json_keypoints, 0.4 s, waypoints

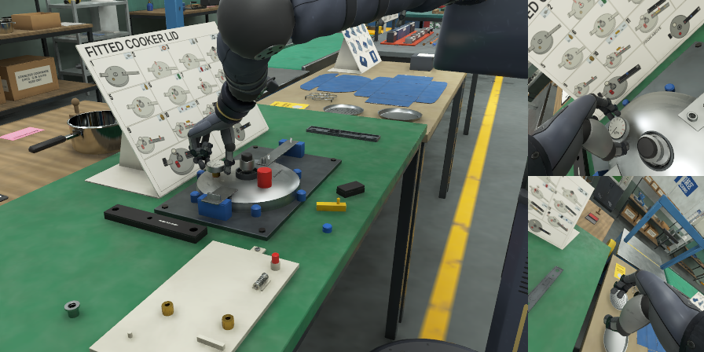R 418 -436 312, 0 0 -100, 100 0 0, 40, tips 15 19 124, 24 75 125, 6 74 125, -10 40 66, -21 39 60. L 504 281 71, 0 0 -100, -100 1 0, 48, tips 15 -15 125, 24 -79 126, 6 -78 125, -10 -40 66, -21 -39 60. Camera -138 1005 457, 53 -75 -39, -82 -58 -1
{"right": {"points": [417.7, -436.3, 432.0, 388.2, -436.3, 311.9, 448.3, -436.3, 312.2], "thumb": [15.0, 19.2, 124.3], "index": [24.0, 74.5, 125.5], "middle": [5.8, 74.2, 125.2], "ring": [-9.6, 40.0, 65.9], "little": [-21.1, 38.8, 59.7]}, "left": {"points": [504.3, 280.9, 190.9, 469.7, 281.3, 71.0, 537.9, 280.5, 70.7], "thumb": [14.9, -15.4, 124.6], "index": [24.2, -78.7, 125.8], "middle": [6.0, -78.3, 125.1], "ring": [-9.8, -40.2, 66.1], "little": [-21.4, -38.8, 59.7]}}

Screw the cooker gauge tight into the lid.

{"right": {"points": [418.1, -436.5, 431.8, 388.3, -436.6, 311.7, 448.9, -436.6, 312.0], "thumb": [15.2, 18.8, 124.3], "ring": [-9.7, 40.0, 65.4], "little": [-20.8, 38.8, 59.7]}, "left": {"points": [505.3, 280.3, 190.6, 482.2, 254.8, 70.7, 528.0, 305.8, 70.6], "thumb": [14.8, -15.5, 124.6], "index": [24.2, -78.9, 125.8], "middle": [6.1, -78.4, 125.1], "ring": [-9.8, -40.2, 65.6], "little": [-21.2, -38.8, 59.7]}}
